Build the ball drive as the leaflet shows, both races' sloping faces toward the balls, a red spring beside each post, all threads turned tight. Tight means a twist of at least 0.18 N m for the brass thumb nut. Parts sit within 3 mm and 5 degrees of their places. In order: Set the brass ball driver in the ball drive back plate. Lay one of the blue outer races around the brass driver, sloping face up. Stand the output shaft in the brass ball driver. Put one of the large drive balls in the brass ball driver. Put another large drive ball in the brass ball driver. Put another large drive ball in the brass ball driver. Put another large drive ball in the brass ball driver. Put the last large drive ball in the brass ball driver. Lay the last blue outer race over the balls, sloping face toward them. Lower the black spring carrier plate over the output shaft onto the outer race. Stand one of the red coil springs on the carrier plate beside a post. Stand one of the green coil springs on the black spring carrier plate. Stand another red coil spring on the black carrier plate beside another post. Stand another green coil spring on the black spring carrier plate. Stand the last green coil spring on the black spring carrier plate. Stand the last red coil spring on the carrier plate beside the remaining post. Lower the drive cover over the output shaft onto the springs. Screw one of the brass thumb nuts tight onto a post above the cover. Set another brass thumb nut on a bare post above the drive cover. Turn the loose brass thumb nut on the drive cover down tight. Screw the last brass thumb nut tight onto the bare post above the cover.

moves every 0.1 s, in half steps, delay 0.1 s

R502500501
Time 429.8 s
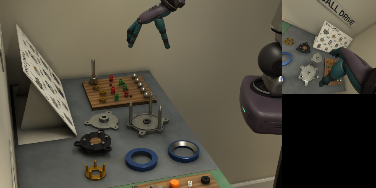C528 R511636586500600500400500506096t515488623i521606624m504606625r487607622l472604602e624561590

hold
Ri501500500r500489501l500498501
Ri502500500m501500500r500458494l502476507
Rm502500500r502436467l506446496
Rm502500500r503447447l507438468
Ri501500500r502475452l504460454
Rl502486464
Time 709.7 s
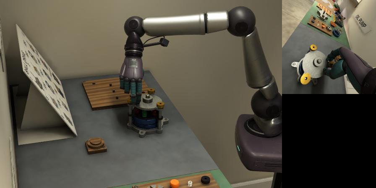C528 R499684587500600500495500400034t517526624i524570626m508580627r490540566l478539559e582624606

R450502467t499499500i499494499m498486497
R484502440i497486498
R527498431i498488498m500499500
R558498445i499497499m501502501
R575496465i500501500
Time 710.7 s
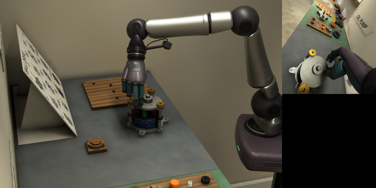C528 R504684582499600501494501400028t517526624i524569626m507569625r490540566l478539559e588621605

R429500537
R430500509t498498501m498490498
R450502467i498495499m498486497
R484502440t499499500i496486498
R527500431i497488498m500499500
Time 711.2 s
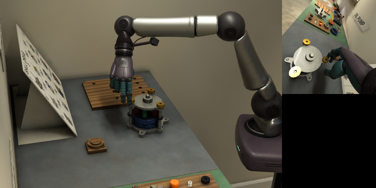C528 R492685587500600500495500400033t515525625i525577627m506569625r490540566l478539559e577626605

R558498445i499497500m500502501
R575496465i500501500
R572498497t506505499
R557498541t513512500i501502500
R519498567t510516499
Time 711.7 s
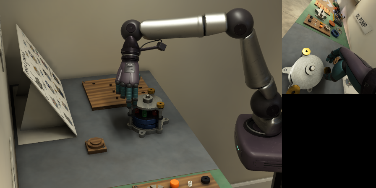C528 R500685578500600501494501400040t509513625i523568625m506568626r490540566l478539559e586622603

R476500576t502505500
R445500557t499500500e441528505
R429500537
R432500509t498498500m499490497
R450502467m499486496
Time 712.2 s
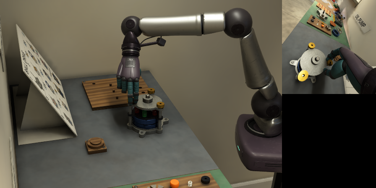C528 R498684587500600500495500400036t516526624i526574626m507580628r490540566l478539559e582624605

R485502438i496486498
R527498431i497488498m500499500
R558496445i499497500m500502501
R574496467i500501500
R571498499t506505500i501502501
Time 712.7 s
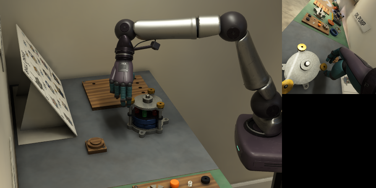C528 R496685579499600501494501400034t506518624i523567625m506568625r490540566l478539559e583623603

R556498540t513512500i501502500
R519498567t510516499
R474500575t502505499
R445500557t499500500e441528505
R429500537t497497500m500499500e428538500
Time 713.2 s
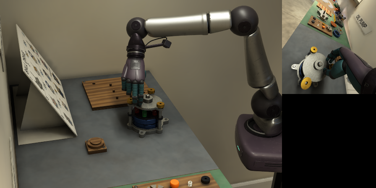C528 R502685585500600500494500400027t518527624i524569625m506570625r490540566l478539559e587621605

R432502509m498490498
R450502467m499486497
R484500440i496486499
R527498431i497488499m500499500
R546496459i499497500m500502501
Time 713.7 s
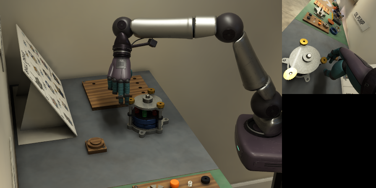C528 R491685584500600500494500400029t515525624i524570625m506566625r490540566l478539559e577627604

R540496505i500501500
R525498529t505504500i501503500m500502500
R515498528t508506500
Rt506506500
Rt502502500
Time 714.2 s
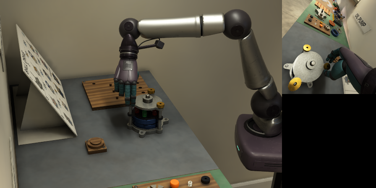C528 R497685582500600500494500400029t515525624i524569625m506569625r490540566l478539559e583623604

Rt499500500
hold
hold
Rt500504500i500496500m500495500
Rt500504500
Rt500504500i500496500
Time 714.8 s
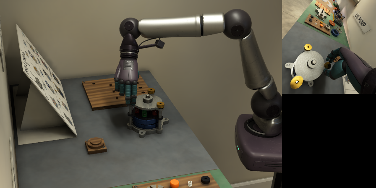C528 R498685583500600500494500400027t515526624i524568625m506568625r490540566l478539559e583623604

Rt500499500i500496500m500495500
Ri500496500m501500500
Ri500496500
Ri500495500m500501500
Rt500507499i499497499m499496499
Rt501518495i499492497m499490496r500501498l501500498
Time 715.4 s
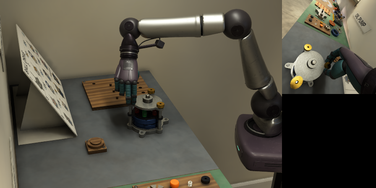C528 R497685583500600500494500400022t515526624i524561626m507565626r490540566l478539559e583623604

Rt501519495r500500497
R503500504500506500500t502520494i498491497m500490496l501501497
R500500504500518500500t503523492i498489496m499489495r500500497
R500500504500528500500t503525491i498488496m499488495r500500497l501500498
R500500504500536500500t503524491l500500498
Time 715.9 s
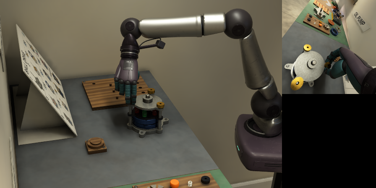C528 R498685583500600500487501401017t515530624i524561625m506563625r490540562l479540556e584623604

R500498504500538500500t503527490i497486495m500486494r500500497l500500498
R500498504500538500500t504530487i496485494m500484493l500500498
R500500504500534500500t504533485i496484493m499481491r500501497l500501498
R500498504502528501500l500501498
R497498505502520501500r500501498l500501498
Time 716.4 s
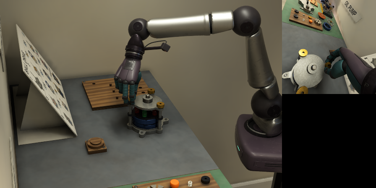C528 R498685583501600500466500406016t515531624i523560625m506564625r490540558l479540553e589620603

R497498505502516501500r500501499
R497498505500516500500
R497498505499516502500
R497498505499514502500r499501499l500501499
R497498505502514501500
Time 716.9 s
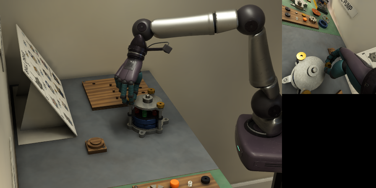C528 R498685583501600500455501411016t515531624i523560625m505564625r490542557l478541551e593619603

R497498505502514501500
R496498507502514501500
R496498507500514500500
R496498507500514500500
R496498507499518502500
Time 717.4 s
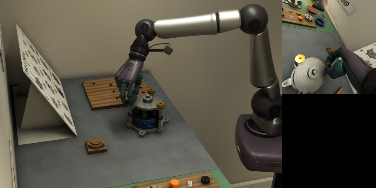C528 R498685583501600500449501414016t515531624i523560625m505564625r490542556l478542550e595619603

R498498508501526503500
R498498508502530501500
R498498508502526501500
R495498509502520501500
R495498509500518500500
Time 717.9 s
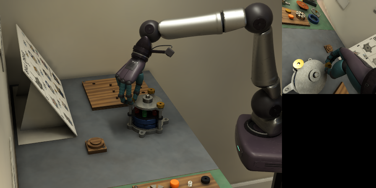C528 R498685582501600500436501423016t513531623i523559624m505564625r490542556l478542550e598617603

R495498509500516500500
R497498510501516503500
R497498510501514503500
R497498510502514501500
R497498510500516500500
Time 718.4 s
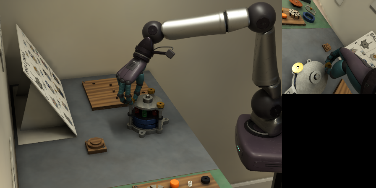C528 R498685582501600500430501429016t513531623i523559624m505564625r490542556l478542550e601617603

R501498503500498500500
hold
hold
hold
hold
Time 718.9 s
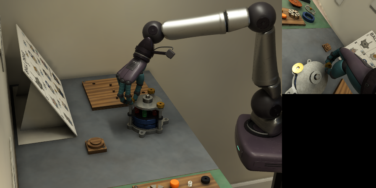C528 R498685582501600500430501429015t513531623i523559624m505564625r490542556l478542550e601617603

R502498501
Rt508532485i498486494m500480490r500501500
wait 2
Rt504522492i498491497m500486494
Rt500505499i499498500m500497499
Rt499498500i500502500m500501500
Rt499497500i500504500m500504500
Rt500494500i500507500m500507500r500499501l500500501
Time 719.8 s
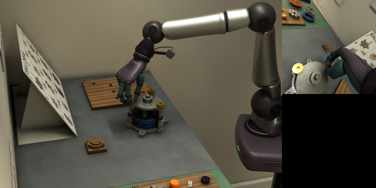C528 R498685582501600500430501429019t513529624i523560625m505565625r490543556l478542550e601617603

Rt501492500i500511500m500509500r500498503l500498504
Rt502494500m500504500r500497505l501498506
Ri501506501m501501500r500499506l501499503
R503496504t501500501l501498503
R503484504r500499503l501498503
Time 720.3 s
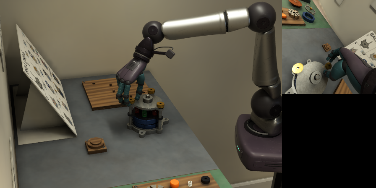C528 R498685582501600500430501429036t515521624i524572625m506572625r490540562l478540555e601617603

R501470503r500500502
R501454503r500500502
R504440502r500500502l500501501
R511420501r500500502
R524406501l500501501
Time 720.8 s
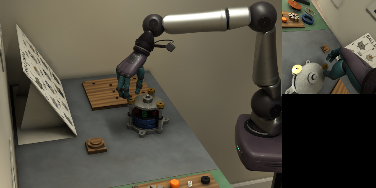C528 R498677582501600500430501429035t515522625i524572626m506572625r490540565l479539558e602616603

R546398499
R564400498
R573412498
R573428498
R563446497
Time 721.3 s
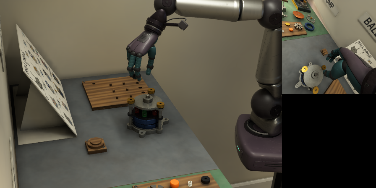C528 R509657582500600500430500429035t515522625i524572626m506572625r490540566l479539559e614614607

R550460499
R531476501500498500500
hold
R506496501
hold
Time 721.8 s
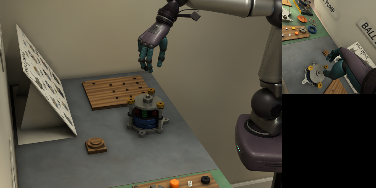C528 R515653581500600500430500429035t515522625i524572626m506572625r490540566l479539559e619614609

hold
hold
hold
hold
hold
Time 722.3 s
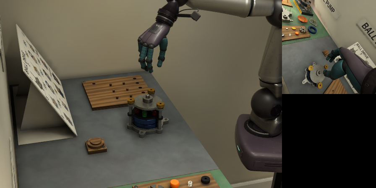C528 R515652581501600500430501428035t515522625i524572626m506572625r490540566l479539559e619614609

hold
hold
hold
hold
hold
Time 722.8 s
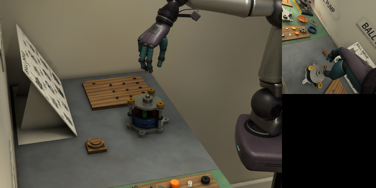C528 R515652581501600500430501428035t515522625i524572626m506572625r490540566l479539559e619614609

done
